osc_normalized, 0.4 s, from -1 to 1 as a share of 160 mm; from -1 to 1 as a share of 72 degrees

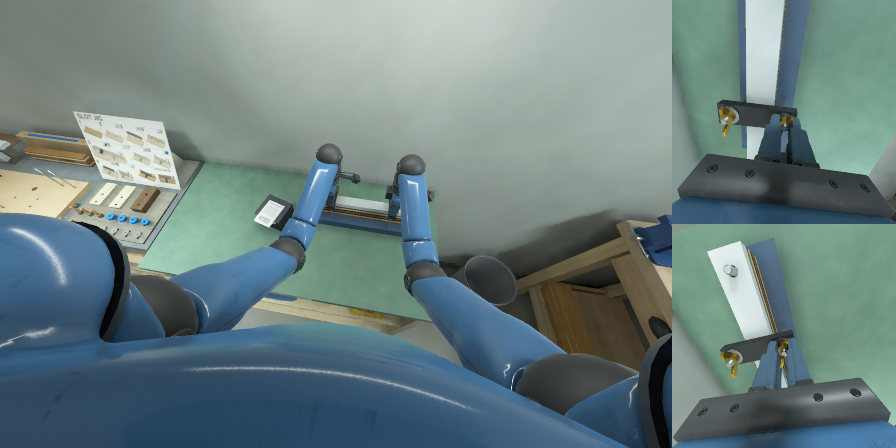R 596 -121 155, 0 0 -100, -100 7 0, 14. L 599 120 155, 0 1 -100, -100 7 0, 14. Base. Camera 98 13 854, 50 9 -86, 17 -99 0

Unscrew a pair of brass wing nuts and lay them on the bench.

[0.001, 0.003, 0.002, 0.000, 0.000, 0.695, 1.00, 0.002, 0.004, 0.001, -0.002, -0.002, 0.699, 1.00, 0.000, 0.000, 0.000]
